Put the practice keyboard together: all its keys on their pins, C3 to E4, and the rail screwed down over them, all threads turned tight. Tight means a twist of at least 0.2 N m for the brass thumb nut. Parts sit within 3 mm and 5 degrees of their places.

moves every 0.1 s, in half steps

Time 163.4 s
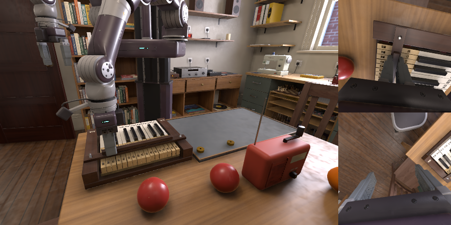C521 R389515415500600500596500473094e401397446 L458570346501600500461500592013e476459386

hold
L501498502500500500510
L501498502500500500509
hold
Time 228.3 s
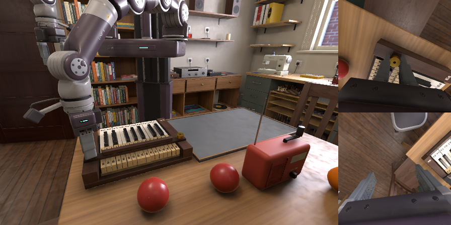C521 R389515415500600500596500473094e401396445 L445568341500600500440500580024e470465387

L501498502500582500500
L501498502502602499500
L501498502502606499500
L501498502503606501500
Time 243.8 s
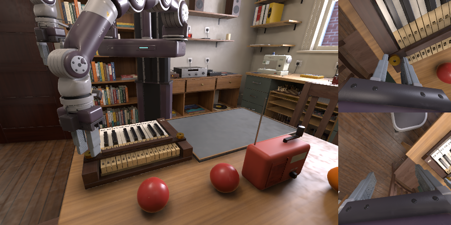C521 R389515415500600500596500473094e401396445 L445567341500600500596500473032e470464387

L501498502498382501500
L501498502498384501500
L503498501498384501500
L503498501498382501500
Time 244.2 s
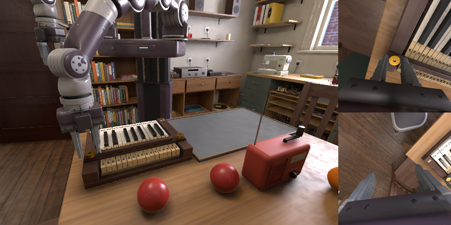C521 R389515415500600500596500473094e401396445 L445566341500600500576500565032e470464387

L501498502498382501500
L501498502498382501500
L501498502498384501500
L501500502498384501500
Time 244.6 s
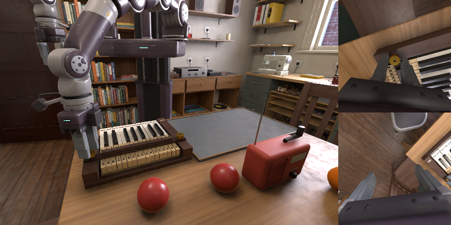C521 R389515415500600500596500473094e401396445 L445566341500600500498500600032e471464387

L501506502498384501500
L502512504499390498500
L501508502499430498500
L501502502
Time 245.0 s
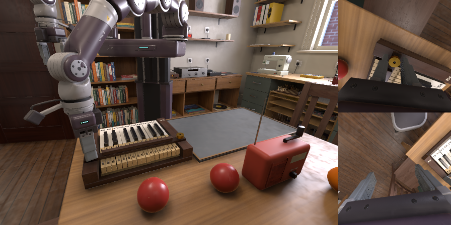C521 R389515415500600500596500473094e401396445 L445568341501600500439500580032e470466387

hold
hold
hold
L501498502500500500495
hold
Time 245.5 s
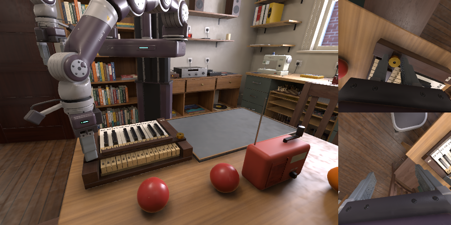C521 R389515415500600500596500473094e401396445 L445568341501600500440500580027e470466387

L501498502500500500495
hold
L501498502499500503495
hold
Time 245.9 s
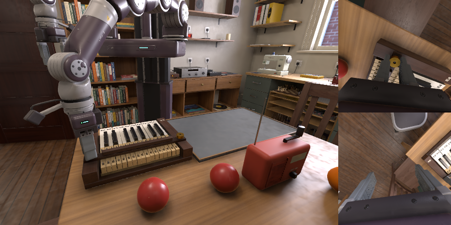C521 R389515415500600500596500473094e401396445 L445568341500600500439500580024e470466387

L501498502500508500500
L501498502500544500500
L501498502502582499500
L501498502502600499500
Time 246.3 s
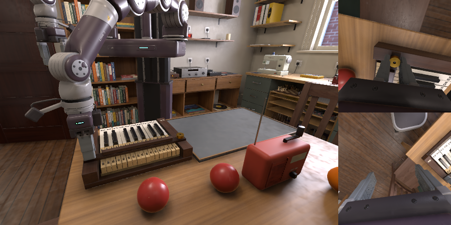C521 R389515415500600500596500473094e401396445 L445568341500600500467500594024e470466387

L501498502502604499500
L501498502503606501500
L501498502503606501500
L501498502502606499500
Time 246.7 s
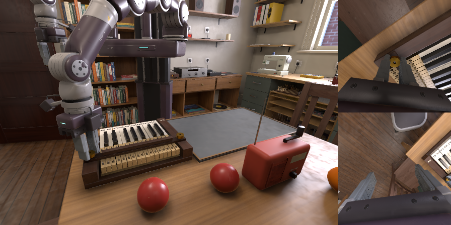C521 R389515415500600500596500473094e401396445 L445568341500600500543500590024e470466387

L501498502502606499500
L501498502502604499500
L501498502502604499500
L501498502502606499500
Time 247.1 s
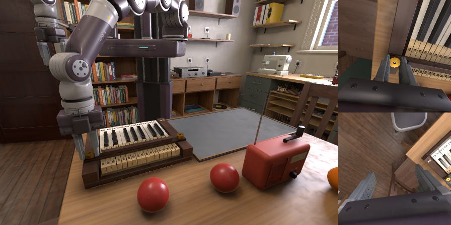C521 R389515415500600500596500473094e401396445 L445569341500600499594500534024e470466387

L501498502504606498500
L501498502502606499500
L501498502502604499500
L501496502502604499500
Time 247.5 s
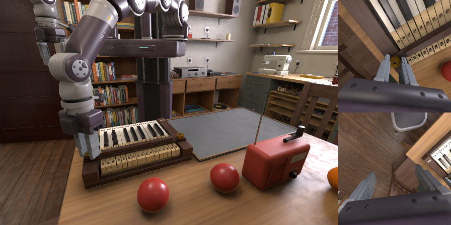C521 R389515415500600500596500473094e401396445 L445569341500600500594500466024e470466387

L501496502502606499500
L501496502500606500500
L501496502500606500500
L501496502502606499500
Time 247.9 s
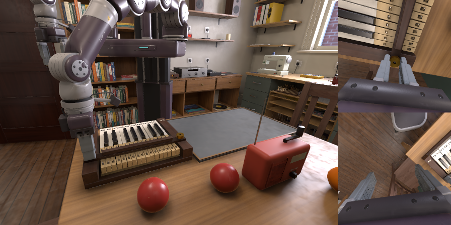C521 R389515415500600500596500473094e401396445 L445569341500600500534500406024e470466387

L501496502502598499500
L501496502502562499500
hold
hold
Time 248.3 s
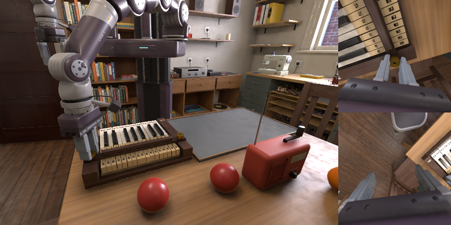C521 R389515415500600500596500473094e401396445 L445569341501600500487500401024e470466387

hold
hold
L501496502500500500510
L501496502500500500508
hold
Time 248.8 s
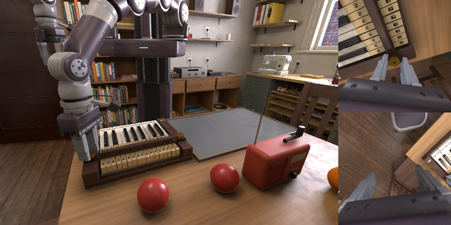C521 R389515415500600500596500473094e401396445 L445568341501600500487500401032e470466387

hold
L502498504501492502500
L502492504500452500500
L503486501498408501500
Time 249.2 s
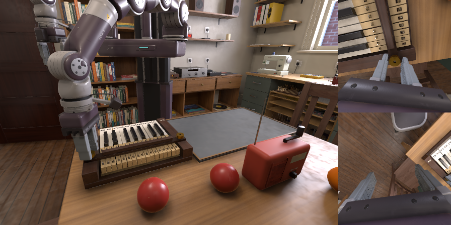C521 R389515415500600500596500473094e401396445 L445567341500600500511500401032e470465387

L501488502498386501500
L501492502498384501500
L501496502498384501500
L501498502498382501500
